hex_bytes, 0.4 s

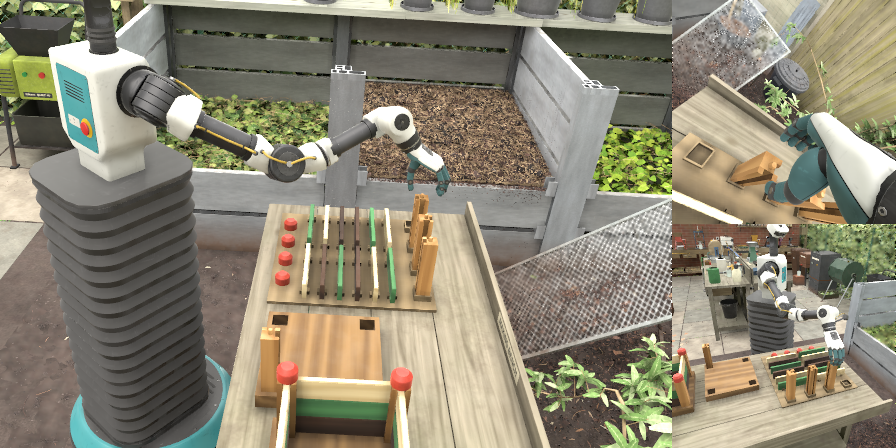R 292 826 1530, -1 100 -1, 100 1 -3, 62, tips 15 8 124, 21 85 126, 4 85 125, -12 85 122, -28 88 109. Base. Camera 1045, 3 53 85, 100 -5 0

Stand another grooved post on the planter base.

8078058477FD8007F862980082E7FD8007DB8018007D98008007D88007FE7E4800800800800
